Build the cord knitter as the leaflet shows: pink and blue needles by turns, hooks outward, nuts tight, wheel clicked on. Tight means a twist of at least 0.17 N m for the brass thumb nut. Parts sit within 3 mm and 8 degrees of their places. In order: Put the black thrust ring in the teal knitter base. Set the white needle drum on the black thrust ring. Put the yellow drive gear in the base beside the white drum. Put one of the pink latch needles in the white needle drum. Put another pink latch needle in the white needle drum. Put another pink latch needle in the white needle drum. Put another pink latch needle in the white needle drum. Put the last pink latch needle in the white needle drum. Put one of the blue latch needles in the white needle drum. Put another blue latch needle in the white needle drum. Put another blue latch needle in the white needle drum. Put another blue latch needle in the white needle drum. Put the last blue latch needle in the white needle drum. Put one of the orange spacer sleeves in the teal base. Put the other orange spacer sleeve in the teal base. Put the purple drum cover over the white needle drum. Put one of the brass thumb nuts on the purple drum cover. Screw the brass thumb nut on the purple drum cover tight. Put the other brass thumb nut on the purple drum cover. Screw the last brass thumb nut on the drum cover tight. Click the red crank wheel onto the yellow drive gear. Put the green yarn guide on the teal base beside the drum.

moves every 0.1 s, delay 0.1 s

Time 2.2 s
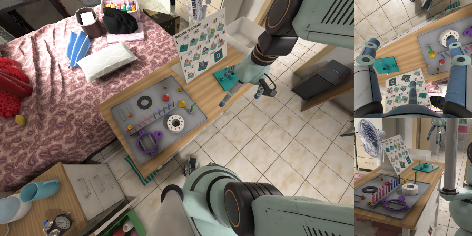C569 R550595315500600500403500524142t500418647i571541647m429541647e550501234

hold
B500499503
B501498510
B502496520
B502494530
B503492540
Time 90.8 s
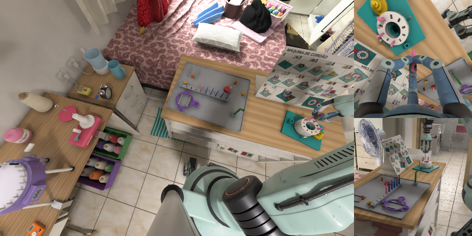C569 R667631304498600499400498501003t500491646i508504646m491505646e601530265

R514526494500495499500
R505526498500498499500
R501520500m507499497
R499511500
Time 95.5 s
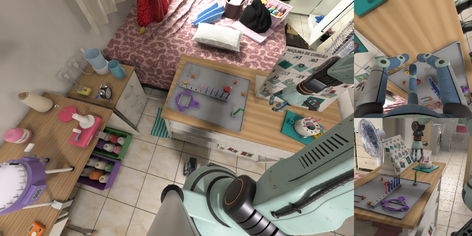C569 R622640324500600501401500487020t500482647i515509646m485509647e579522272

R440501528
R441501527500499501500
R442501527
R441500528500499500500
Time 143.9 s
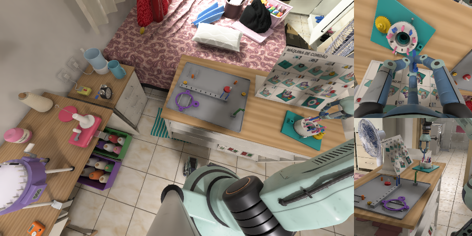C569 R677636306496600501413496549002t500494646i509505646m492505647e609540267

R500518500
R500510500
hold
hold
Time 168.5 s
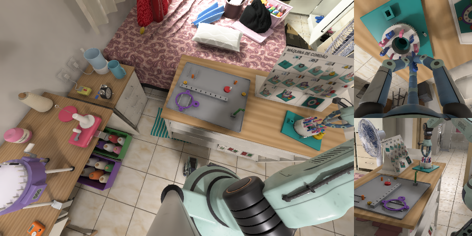C569 R693648302504600501599496515002t500492646i509505646m492505647e618552266

R500517500
R500512500i495499498m506498497
R500505500t500501500i498500499m502499499
Rt500499500i501501500m499501500
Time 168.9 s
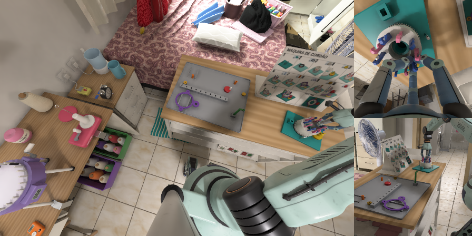C569 R693655302504600501599496515002t500492646i509505646m492505647e620556267

Rt500497500i503502500m497502500
Rt500495500i504503500m496503500
Rt500494500i505503500m495503500
R500500500i502501500m497502500
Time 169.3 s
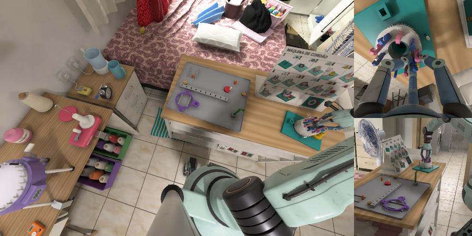C569 R693655302504600501599496515008t500489646i512507646m489506647e620556267

Rm499500500
hold
hold
R500493500
R500484500
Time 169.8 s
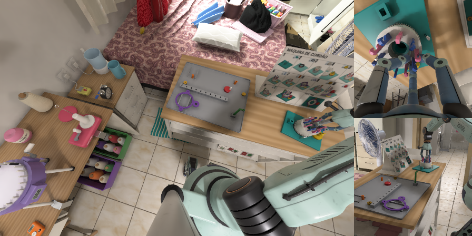C569 R693655302504600501599496515015t500485646i514508646m487508647e620556267

R500475500
R498471501
R493472507500499500500
R484478514499497500500
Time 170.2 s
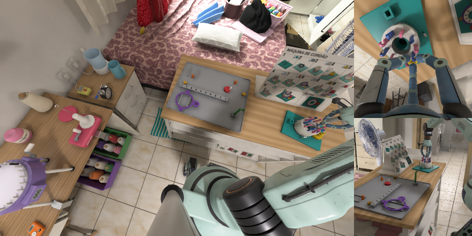C569 R693646302504600501599496515015t500485646i514508646m487508647e617551266

R472488525499495500500
R461497534500494501500t500493500i505503500m495503500
R455501539500494501500t500491500i507504500m492504500
R453501541499494501500m493504500
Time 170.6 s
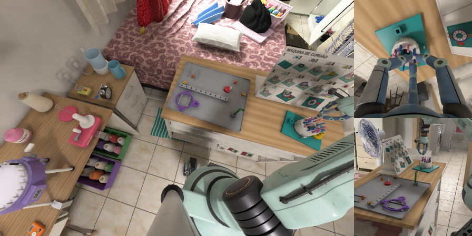C569 R681640312504600501598496522017t500484646i514508646m486508647e610544270

R452501542499493501500
R451502542500493501500
R452501542500493501500
R452501542500493501500
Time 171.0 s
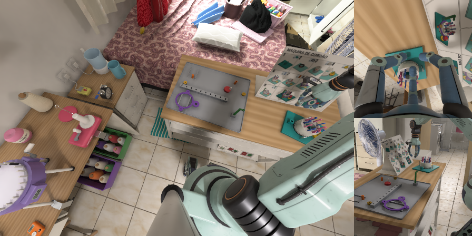C569 R660641330503600500595497531031t500476646i520512646m479512647e599540278

R452502542500493501500
R453501542500493501500
R453501543500493502500
R452502542500493502500
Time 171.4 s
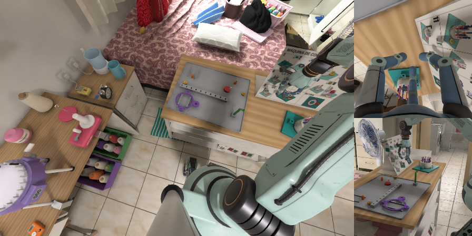C569 R639641348503600500591498541032t500476646i520512647m479512647e590541286

R453502541500493501500
R452501542501493501500
R452501542501493501500
R453502541500493501500
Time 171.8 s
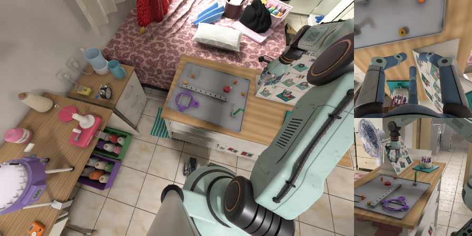C569 R618642366501600500586499550032t500476646i520512647m479512647e581545295

R458508537500494501500
R465515531500495501500
R477527521501497501500
R489536510501498500500
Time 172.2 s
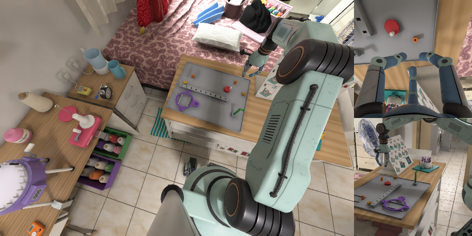C569 R600645382500600499581500558032t500476646i520512647m479512647e573556304

R496532503
R499521501
R500510500
hold
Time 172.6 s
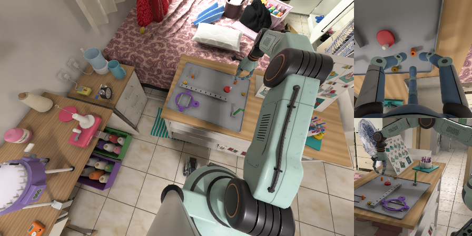C569 R596657384500600500580500560032t500476646i520512647m479512647e572563307

hold
hold
R502504500
R503509500
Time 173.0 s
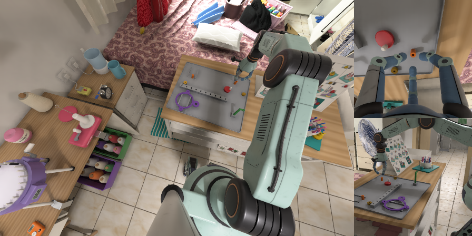C569 R596658384500600500580500560032t500476646i520512647m479512647e572563307

R502516500500500501500
R501521500
R500519499
R500513499
